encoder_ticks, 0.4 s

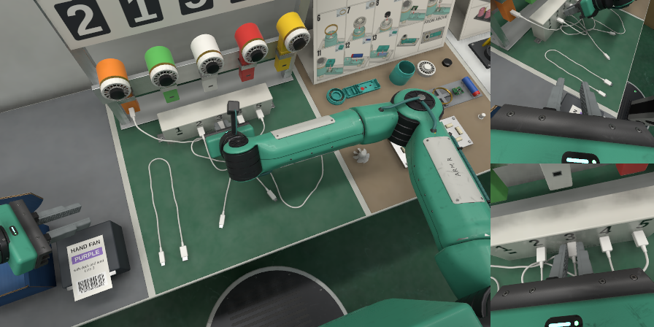R joints 76 21 -91 109 -154 88 90, 634 -10 55, 76 -1 -65, -1 -100 1, 15. L joints 104 90 -100 122 -53 56 -49, 472 324 180, 25 -72 -65, -94 -34 1, 27. Torso joints 538. Base. Camera 253 84 766, 34 -15 -93, -34 -94 3
2912,2292,1018,3289,295,3052,3068,15,3230,3070,905,3431,1447,2683,1495,27,538,0,0,2048

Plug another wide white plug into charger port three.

2912,2292,1018,3290,296,3054,3069,27,3230,3070,905,3431,1447,2683,1495,27,538,0,0,2048
